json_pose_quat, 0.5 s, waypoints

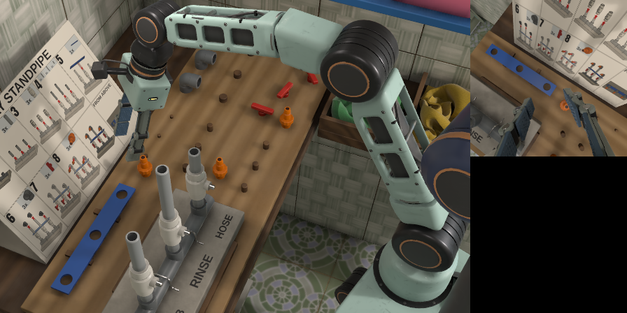R 595 175 191, 17 27 -95, 90 -43 4, 58. Base. Camera -91 674 1156, 40 -48 -78, -77 -63 0
{"arm": {"position": [0.595, 0.175, 0.191], "rotation": [0.070, -0.833, -0.529, -0.146], "gripper": 0.058}, "base": [0.000, 0.000, 0.000]}

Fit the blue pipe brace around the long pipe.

{"arm": {"position": [0.587, 0.258, 0.119], "rotation": [0.097, -0.653, -0.744, -0.099]}}
